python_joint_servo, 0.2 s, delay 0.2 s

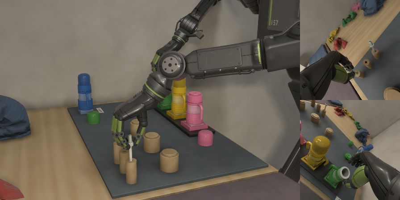R joints 44 108 -80 129 39 -21 48, 326 -412 164, 6 -3 -100, 98 17 6, 55, tips 15 11 125, 21 81 126, 4 82 125, -12 82 122, -28 84 110. L joints 71 25 -85 62 -119 45 -154, 655 117 121, 0 -1 -100, -94 34 -1, 8, tips 16 -35 124, 21 -57 125, 4 -59 125, -13 -54 121, -28 -55 109. Torso joints 458. Base. Camera 903 904 470, -34 -90 -28, -93 36 -1
right.servo_j([0.773, 1.877, -1.398, 2.255, 0.685, -0.370, 0.836])
right.gripper.move(0.055)
right.move_thumb(0.015, 0.011, 0.125)
right.move_index(0.021, 0.081, 0.126)
right.move_middle(0.004, 0.082, 0.125)
right.move_ring(-0.012, 0.082, 0.122)
right.move_little(-0.028, 0.084, 0.110)
left.servo_j([1.244, 0.429, -1.481, 1.089, -2.078, 0.778, -2.691])
left.gripper.move(0.008)
left.move_thumb(0.016, -0.035, 0.124)
left.move_index(0.021, -0.057, 0.125)
left.move_middle(0.004, -0.059, 0.125)
left.move_ring(-0.013, -0.054, 0.121)
left.move_little(-0.028, -0.055, 0.109)
torso.move(0.458)
base.move(0.000, 0.000, 0.000)

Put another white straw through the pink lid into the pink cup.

right.servo_j([0.537, 1.818, -1.090, 2.138, 1.107, -0.336, 0.410])
right.gripper.move(0.067)
right.move_thumb(0.015, 0.005, 0.125)
right.move_index(0.021, 0.088, 0.125)
right.move_middle(0.004, 0.088, 0.125)
right.move_ring(-0.012, 0.089, 0.122)
right.move_little(-0.027, 0.088, 0.110)
left.servo_j([1.304, 0.458, -1.469, 1.156, -2.053, 0.851, -2.676])
left.gripper.move(0.000)
left.move_thumb(0.015, -0.042, 0.122)
left.move_index(0.020, -0.054, 0.124)
left.move_middle(0.004, -0.056, 0.124)
